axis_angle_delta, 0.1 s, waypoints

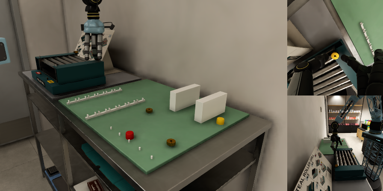R 655 -53 173, 0 0 -100, -83 -56 0, 37, tips 0 -32 176, 30 119 162, 0 28 178, -30 115 165. Base. Camera -227 -853 384, 81 47 -36, 50 -86 0

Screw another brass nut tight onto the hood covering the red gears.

position: 0.0 -0.1 0.0; rotation: 0.01 0.02 1.00 27.0; gripper: 3.8; thumb: 0.0 0.0 0.0; index: 0.0 0.5 -0.5; middle: 0.0 0.0 0.0; ring: 0.0 0.8 -0.6
base: 0.0 0.0 0.0
